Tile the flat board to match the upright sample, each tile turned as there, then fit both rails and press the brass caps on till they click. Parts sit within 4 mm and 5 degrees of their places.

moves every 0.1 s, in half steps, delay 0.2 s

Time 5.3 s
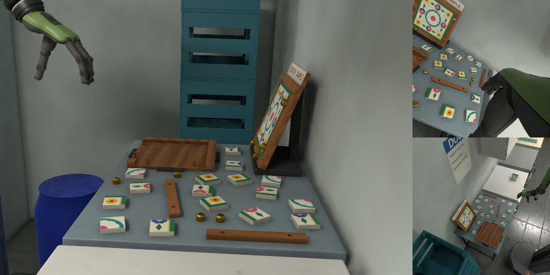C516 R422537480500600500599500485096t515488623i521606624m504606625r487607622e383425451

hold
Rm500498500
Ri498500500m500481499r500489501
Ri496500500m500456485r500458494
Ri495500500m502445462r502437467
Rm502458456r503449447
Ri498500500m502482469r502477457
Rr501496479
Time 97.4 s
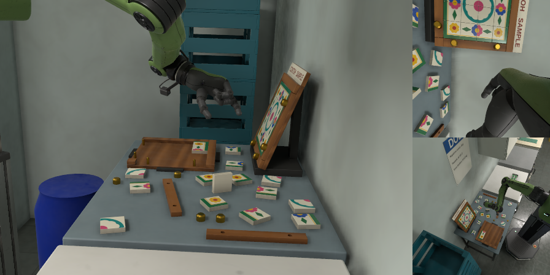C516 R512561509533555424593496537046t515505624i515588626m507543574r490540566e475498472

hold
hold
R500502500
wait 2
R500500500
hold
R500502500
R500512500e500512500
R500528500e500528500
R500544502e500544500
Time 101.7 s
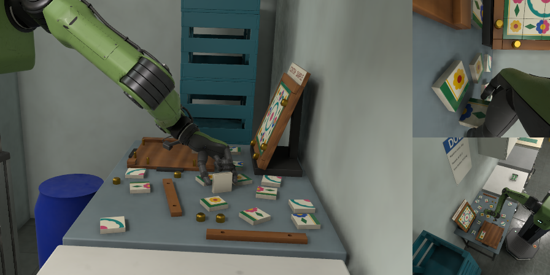C516 R513606509527563427593503536039t515510624i515584626m507543574r490540566e470538470

Rt500503500i500495500
Rt500503500i500495500
Rt500499500i500499500
Rt501508499i501492499m500500499r500500499
Rt501517498i501484497m500500497r500500497
R498498500t502522496i502479495
R498496502500498498500m500500497r500500497
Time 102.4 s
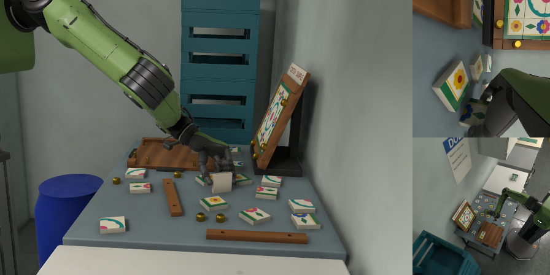C516 R513606509526564427593503536032t515514624i515578626m507544574r490540565e470539470

R498490502t501523495i502478495m500500497r500500497
R498480502496498496500t501523496m500500497
R498470502495498493500m500500497r500500497
R500464502493500493500m500500497r500501497
R500462502491500493500
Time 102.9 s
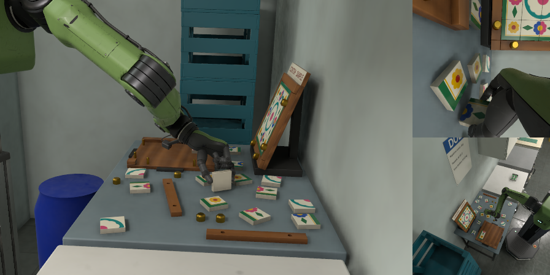C516 R512604509528563427593502537030t515515624i514576625m507544569r490540561e471537470

R500464502491500493500m500500497r500501498
R496470504495500493500
R486482517504502496500
R476492533514502500500t500523496m500501498r500501499
R464496552526502503500
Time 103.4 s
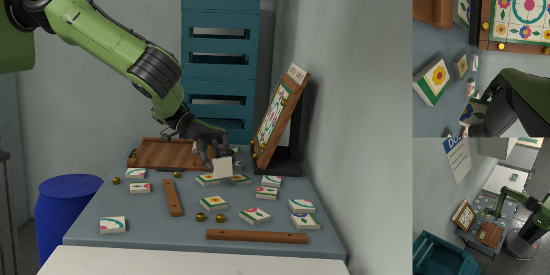C516 R512596510532557424593498538030t515515624i514576625m507544565r490541557e474533472

R454496563532500504500
R450494569536500506500
R450494571538500506500
R454496569540502507500
R456496569539502509500
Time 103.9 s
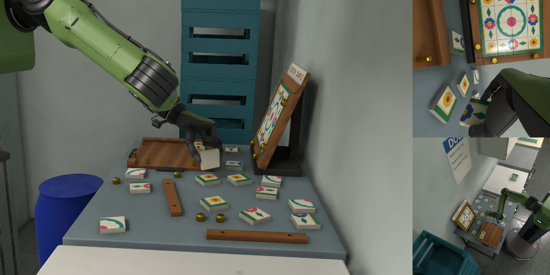C516 R503594523530573438593493536030t514515624i514576625m507545563r490542556e471539473

R458498568537502508500
R458498568537500510500
R462500566537500510500
R464500566537500510500
R466502567537500510500
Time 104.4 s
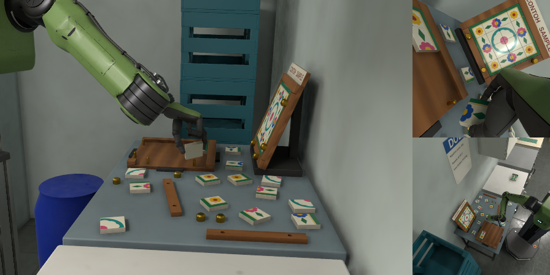C516 R492594542523591466594488531030t514515624i514576625m507545563r490542556e466549476

R468502567539500511500
R472504567537500512500
R474504567537500512500
R474506567537500512500
R476508568537500512500
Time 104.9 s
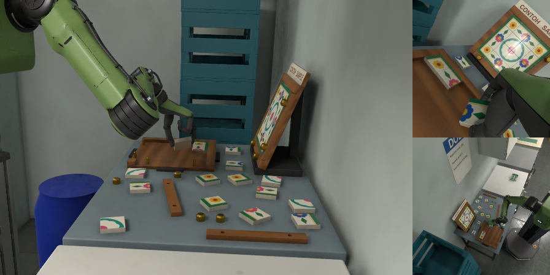C516 R483595560513599497595488527030t514515624i514576625m507545563r490542556e460558480

R476510568537498514500
R478510568537498514500
R478510568537500514500
R480510566537500514500
R480512566537500514500
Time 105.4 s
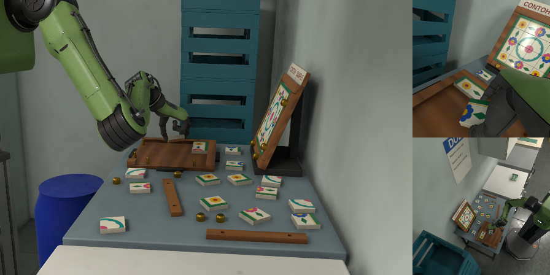C516 R477597579501596529597492525030t514515624i514576625m507545563r490542556e452567485

R483514564537498514500
R483512558533498514500
R487510547527500511500
R491506527517500508500
R497502510
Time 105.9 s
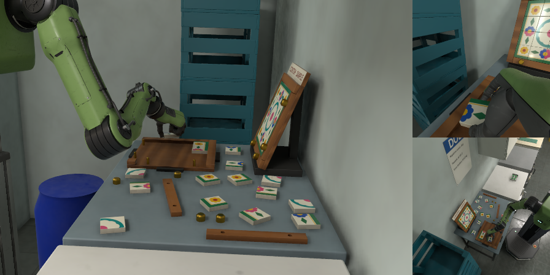C516 R472600596489582556597497524030t514515624i514576625m507545563r490542556e443574490

hold
hold
B500500495
B500500482
B500500463
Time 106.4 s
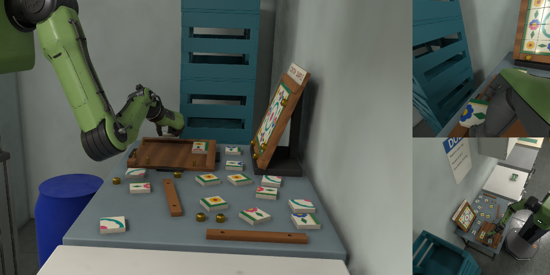C516 R470600600486577562597499523030t514515624i514576625m507545563r490542556e441575491

B500500446
R502498496 B500500436
B500500436
B500500443
B500500458
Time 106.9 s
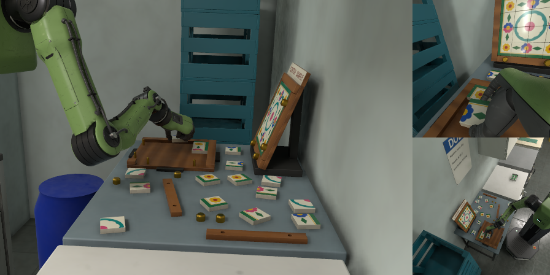C516 R482600584495577564600498510030t514515624i514576625m507545563r490542556e438575480

R498500502 B500500477
hold
R499500504
hold
hold
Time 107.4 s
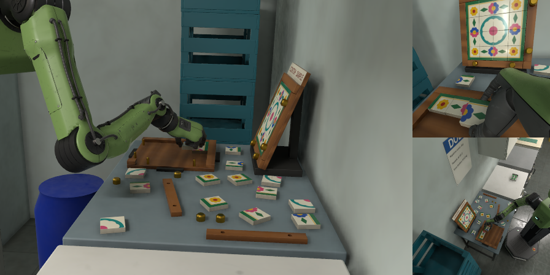C516 R490600568503577564600498497030t514515624i514576625m507545563r490542556e433575471

hold
R504518499
R506536501502498502500
R506540501
R502530502
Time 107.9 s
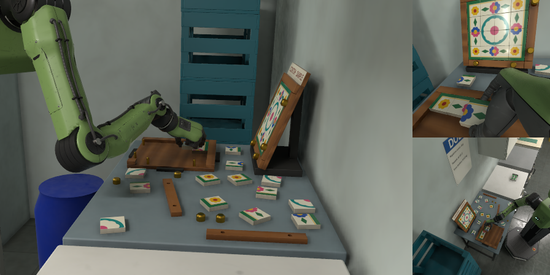C516 R490601569503577564600499498030t514515624i514576625m507545563r490542556e433576471

R501516506
R499504510
R499500508
hold
R502502502500500500500
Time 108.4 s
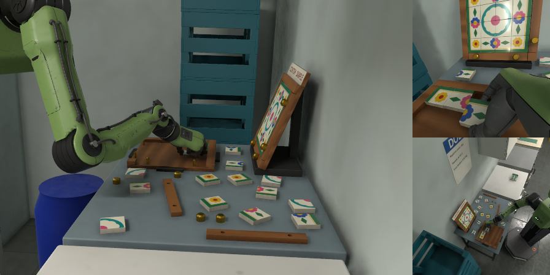C516 R491608570501576565600500499030t514515624i514576625m507545563r490542556e431577473

hold
Rt500517497i503483497r500501500
Rt500506500i501494500
Rt500499500i500501500r500499500
Rt500497500i500502500r500499500
Rt500496500i500502500
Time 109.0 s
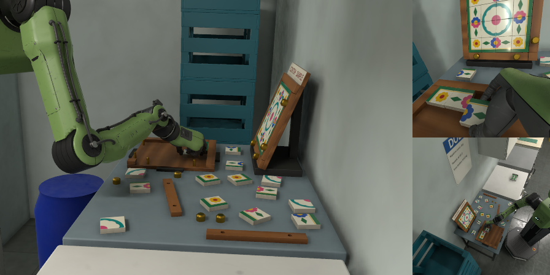C516 R491608570501576565600500498030t514516624i514577625m507545563r490543556e431577473

Rt500495500i500503500
R502500502t499492500i500506500m500499505r500499504
Rt500493500i501507500m500498507r500499505
Rt500494500m500498508r500499505
R502500498i501501500m500500506r500499506
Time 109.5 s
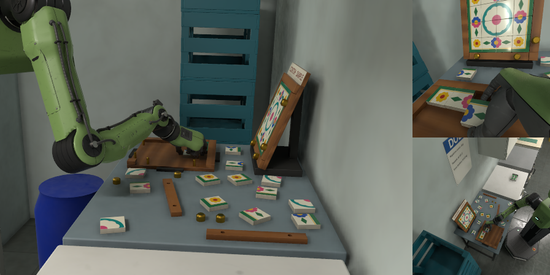C516 R491608570501576565600500499038t515511624i514582625m507544564r490542557e431577474

R502498498i500499500m500501504
R500492500497492492500t500501500m500501503
R496486503495482482500t500503500r500500502
R496486503493478477500
R500488500493478479500
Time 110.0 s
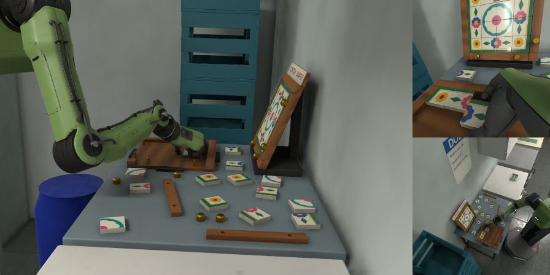C516 R491607570501577564600498500045t515505624i515586625m507543573r490540565e431577473

R510492499494488487500
R518498497497498494500
R524500498500504500500
R524500498502504500500
R524500498502504500500t499501500
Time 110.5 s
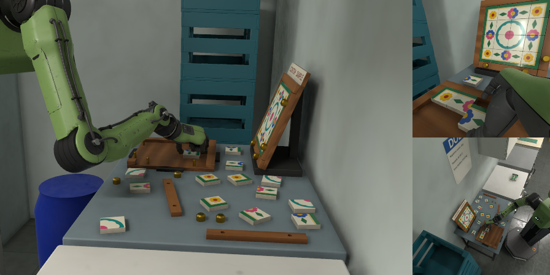C516 R492605570504580560598484514042t515507624i515586625m507543574r490540566e433576471

R522500497
R516498498500502500500
R510500499500502500500t500501500
hold
R500498500
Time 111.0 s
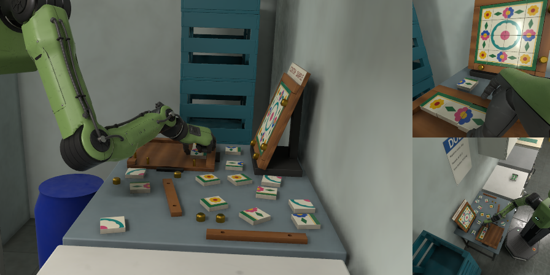C516 R498605569506579561598484510042t515508624i515586625m507543574r490540566e436574471

R492494501
R486490502500498500500
R486484502
R490478499
R496480499500502500500
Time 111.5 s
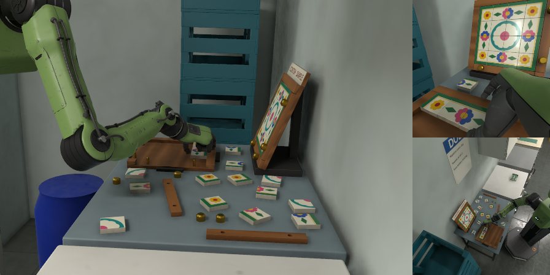C516 R497604570506579561598484510041t515508624i515586625m507543574r490540566e436574471

R502484500
hold
R500496502
hold
hold
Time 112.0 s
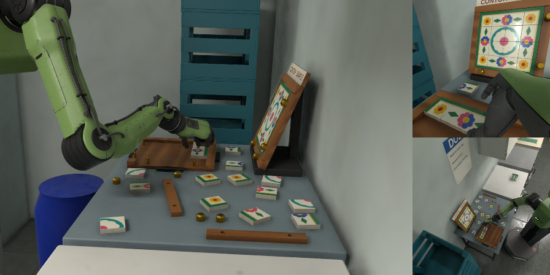C516 R496600569507579561598484510041t515508624i515586625m507543574r490540566e437574470

B500500498
B500500489
B500500473
R502500498 B500500454
R501500496 B500500440
B500500435
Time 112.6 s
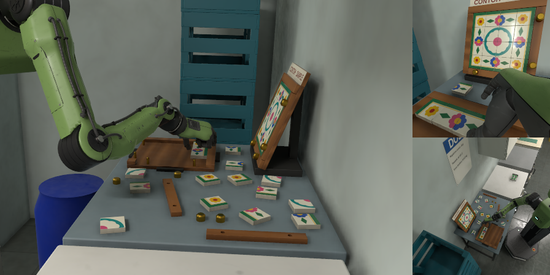C516 R499600563510579561599484505041t515508624i515586625m507543574r490540566e436574468

R499498498500500500500 B500500438
R500498500 B500500448
B500500464
R501500502 B500500483
R500500504
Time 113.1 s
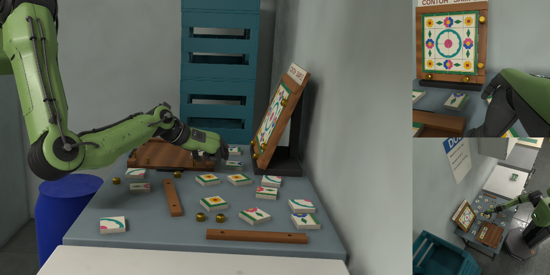C516 R507600533522579557598484485041t515508624i515586625m507543574r490540566e425573453

hold
hold
hold
hold
R504500485498508505500
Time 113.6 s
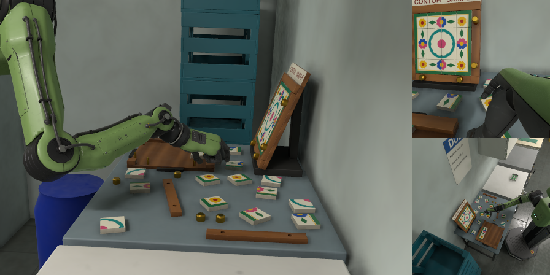C516 R507600531523579557597484483041t515508624i515586625m507543574r490540566e424574451

R507498471496516511500
R509498457493522514500
R509498450492528517500
R507498447492530517500
R507498447491532515500
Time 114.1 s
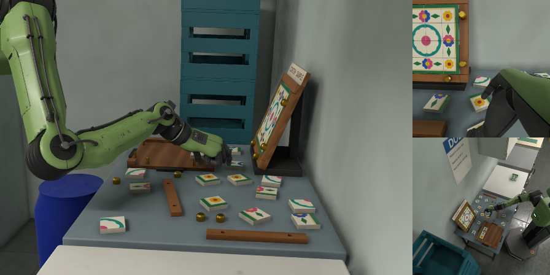C516 R508600524523582552596490472041t515508624i515586625m507543574r490540566e426572449

R504500446491532515500
R504498444492534512500
R501498443492534512500
R500500445490534511500
R498500446490534511500
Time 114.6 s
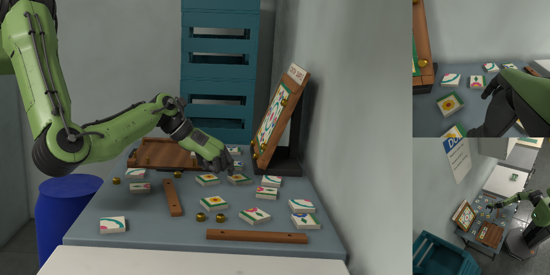C516 R510600510526588539584499446041t515508624i515586625m507543574r490540566e430568446

R497498449490532511500
R495498450489532509500
R495498450491534509500
R493498449491534509500
R493498450491534509500
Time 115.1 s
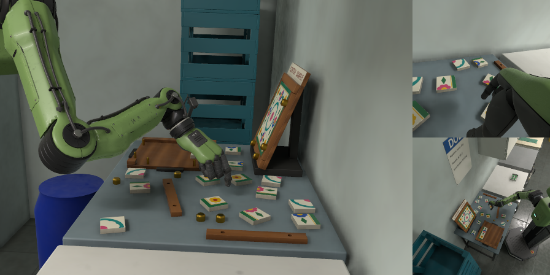C516 R509600496526594524565501424041t515508624i515586625m507543574r490540566e434566445

R494498457490530507500
R495500463492524506500
R495500478493514505500
hold
hold
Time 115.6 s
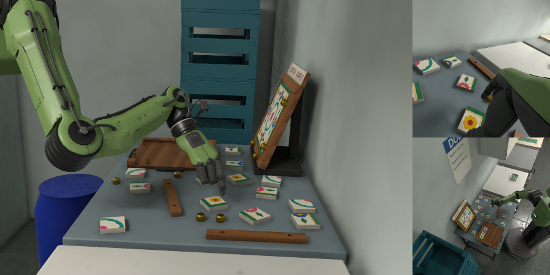C516 R507600485525596510544498410041t515508624i515586625m507543574r490540566e437565446

hold
R503526503503498501500
R504550505506496504500
R502556504507496506500
R501540502
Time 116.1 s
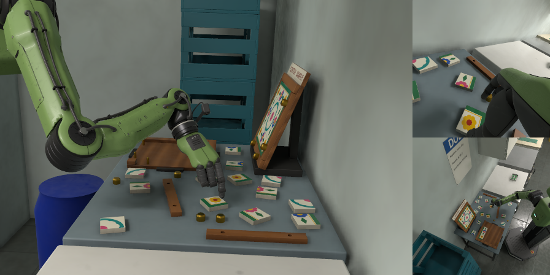C516 R507603485524597510543499410041t515508624i515586625m507543574r490540566e437565447

R500522500
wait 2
R498498501500500500500
Rt500503500i500495500
R500500500t500504500
Rt500504500i500495500
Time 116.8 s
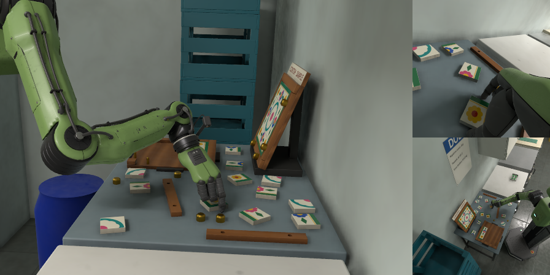C516 R507610485521597513545502411041t515508624i515586625m507543574r490540566e434567448

Rt500504500i500495500
Rt500503500i500495500
Rt500503500i500495500
Ri500497500
Rt500511499i501489499m500500498r500501498
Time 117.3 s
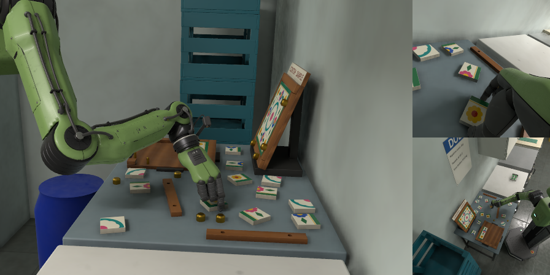C516 R507610485521597513545502411033t515513625i515578625m507543574r490540566e434567448

Rt501519497i502482497m500500497r500500497
Rt502522496i503479495m500500497r500500497
R501498502t502524496i503477495m500500497r500500497
R499494503m500500497r500500497
R499488503m500500497r500500497
R498478501497502499500m500500497r500500497
R498470501
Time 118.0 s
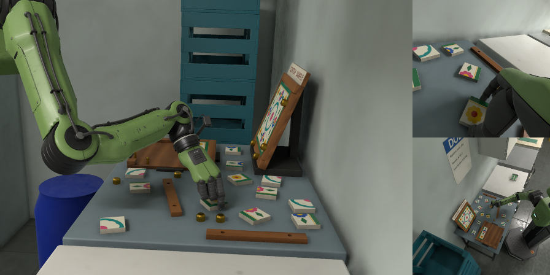C516 R507610485521597513545502411030t515515625i516576625m507544570r490540562e434567448

R499462503497502497500m500500497r500501497
R499462503497500497500
R498472510497492499500m500500497r500501498
R494488516498484501500
R492494526500474500500m500501498r500501499
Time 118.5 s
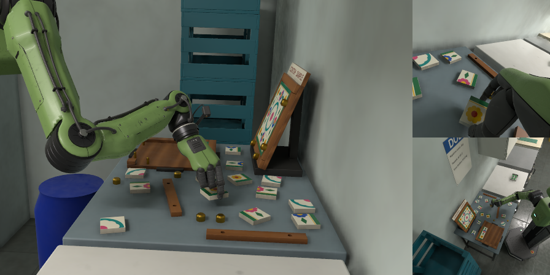C516 R507602486523597511544499410030t515515625i516576625m507544565r490541557e437566447

R488496532500468500500
R488494536500464500500
R485496540498464501500
R485496540498462501500
R483498540498462501500
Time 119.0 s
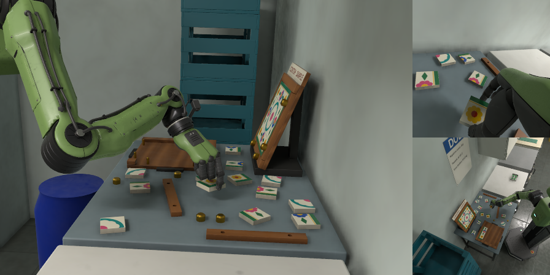C516 R505600492520597515563499422030t515515625i516576625m507545563r490542556e435566446

R481500541497462499500
R481498541499464498500
R483498536499468498500
R485500531497472499500
R489502520
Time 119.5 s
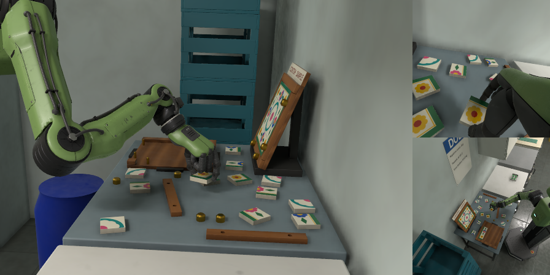C516 R501600502515597518585497447030t515515625i516576625m507545563r490542556e431568446

R495500509500494500500
hold
hold
Rt503523495r500501500
B500500509
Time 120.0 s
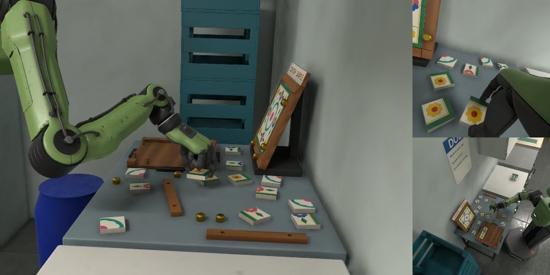C516 R498600506513597519591496458030t515515625i516576625m507545563r490542556e429569446

B500500524
B500500543
R500500504 B500500557
B500500567
B500500572
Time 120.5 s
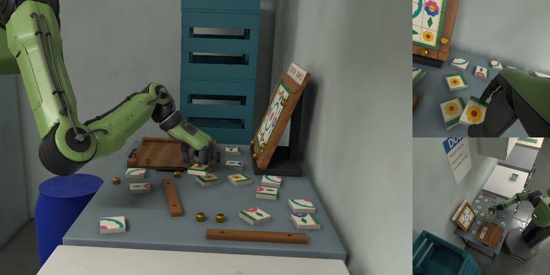C516 R498600517511597520594496466030t516515624i515576625m507545563r490543556e432569450

B500500571
B500500564
B500500553
B500500538
B500500519
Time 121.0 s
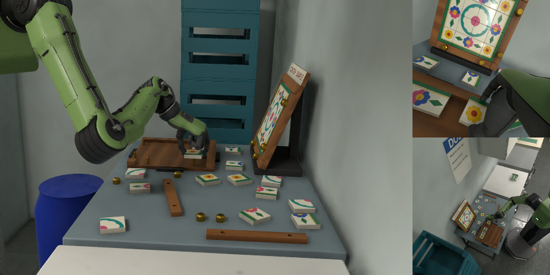C516 R493600550506597522599497489030t516515624i515576625m507545563r490543556e445569469

R500500498
hold
R500500498
hold
hold
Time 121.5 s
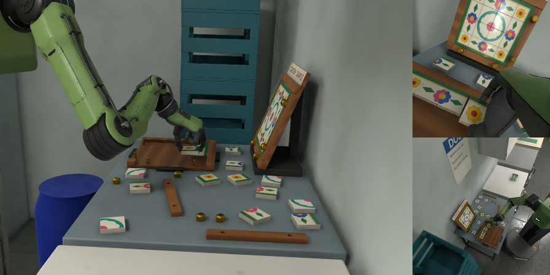C516 R490600556505597522600497494030t516515624i515576625m507545563r490543556e447569475

R500518500498496502500
R500536500496494504500
R498540500498496504500
R498528502502498504500
R500516506
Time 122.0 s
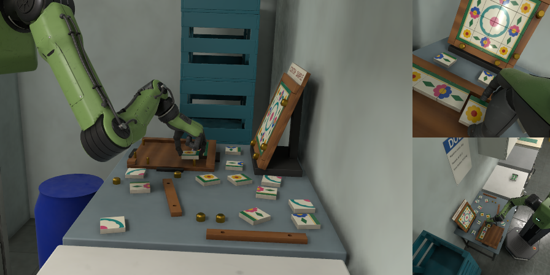C516 R491604556503598521600498496030t516515624i515576625m507545563r490543556e446570475

R501506512
R500500510
hold
R500498502502500500500
hold
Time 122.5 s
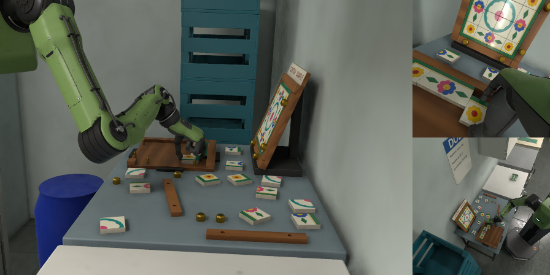C516 R490607558501598522600500497030t516515624i515576625m507545563r490543556e444571477

hold
Rt501517498i502482497
Rt500506499i500494499
Rt500499500i500501500
Rt500498500i500502500
Rt501497500i501503500
Rt501496500i501504500
Rt500494500i500506500m500499505r500498504
Rt500496500m500498507r500499505
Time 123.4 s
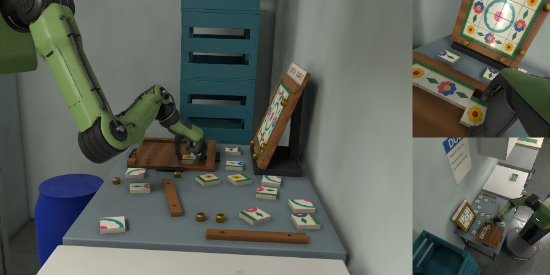C516 R491607558501597523600500497034t515513624i515579625m507545563r490543556e444571476

Rm500498508r500499505
Rm500500506r500499505
R500500500500498500500m500501504r500499504
R498496500502488494500t499501500r500499504
R496492500506478490500m500500502
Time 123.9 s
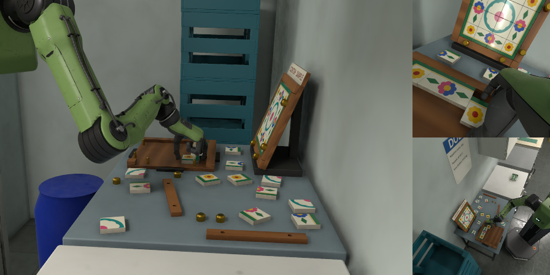C516 R491607558501597523600500497041t516508624i515585626m507542571r490542562e444571476

R496490500503470486500
R498492500499470486500
R506494500494482490500
R516498499494498496500
R524500497502508498500
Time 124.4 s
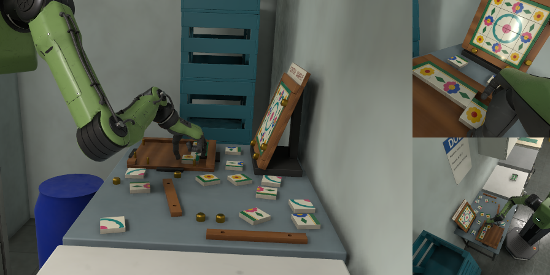C516 R490606558505597525598491515041t515509624i515585626m507543574r490541566e446567470

R526500495510510500500
R526500493504508498500
R522500497496508500500
R516498501
R508498502
